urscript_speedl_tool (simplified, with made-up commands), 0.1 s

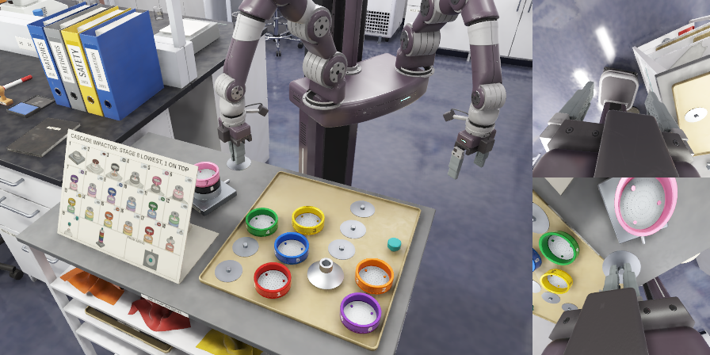R -111 740 1030, 1 100 1, -58 0 81, 12. L 538 770 989, 0 100 0, -87 0 -49, 94. Base. Camera 877, -2 62 78, 100 4 0

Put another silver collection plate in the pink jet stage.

right: speedl(in_tool([0.209, 0.108, -0.012, 0.00, 0.02, 0.29]), a=5)
right: rq_move(237)
left: speedl(in_tool([0.000, 0.000, 0.000, 0.00, 0.00, 0.00]), a=5)
left: rq_move(0)
set_base([0.000, 0.000, 0.00])
